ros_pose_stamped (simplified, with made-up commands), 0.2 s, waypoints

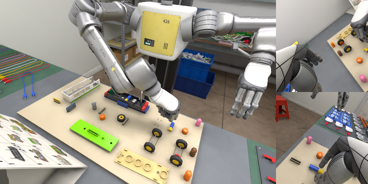R 499 222 82, -24 -1 -97, 0 100 -1, 8, tips 16 33 134, 17 68 135, 7 48 80, -11 43 72. L 413 437 184, 0 0 -100, -100 1 0, 104, tips 9 10 133, 25 -112 135, 6 -113 135, -11 -113 131. Base. Camera 943 293 505, -73 -35 -59, -47 88 6
right_pose: {position: {x: 0.4994, y: 0.2216, z: 0.0822}, orientation: {x: 0.001, y: -0.993, z: 0.006, w: 0.119}}
right_gripper: {position: 0.0078}
right_thumb: {thumb_x: 0.0158, thumb_y: 0.0335, thumb_z: 0.1338}
right_index: {index_x: 0.0166, index_y: 0.0675, index_z: 0.1349}
right_middle: {middle_x: 0.0071, middle_y: 0.0475, middle_z: 0.0805}
right_ring: {ring_x: -0.0108, ring_y: 0.0429, ring_z: 0.0716}
left_pose: {position: {x: 0.4130, y: 0.4368, z: 0.1843}, orientation: {x: -0.704, y: 0.710, z: -0.001, w: 0.001}}
left_gripper: {position: 0.1037}
left_thumb: {thumb_x: 0.0088, thumb_y: 0.0099, thumb_z: 0.1331}
left_index: {index_x: 0.0249, index_y: -0.1124, index_z: 0.1349}
left_middle: {middle_x: 0.0065, middle_y: -0.1126, middle_z: 0.1353}
left_ring: {ring_x: -0.0114, ring_y: -0.1132, ring_z: 0.1313}
base: {forward: 0.0000, left: 0.0000, turn_left: 0.000}

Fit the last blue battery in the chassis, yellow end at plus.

right_pose: {position: {x: 0.5050, y: 0.2495, z: 0.0582}, orientation: {x: -0.001, y: -0.992, z: 0.001, w: 0.127}}
right_gripper: {position: 0.0076}
right_thumb: {thumb_x: 0.0159, thumb_y: 0.0333, thumb_z: 0.1339}
right_index: {index_x: 0.0164, index_y: 0.0680, index_z: 0.1349}
right_middle: {middle_x: 0.0070, middle_y: 0.0474, middle_z: 0.0804}
right_ring: {ring_x: -0.0108, ring_y: 0.0431, ring_z: 0.0711}
left_pose: {position: {x: 0.4128, y: 0.4368, z: 0.1845}, orientation: {x: -0.704, y: 0.710, z: -0.001, w: 0.001}}
base: {forward: 0.0001, left: -0.0003, turn_left: 0.000}
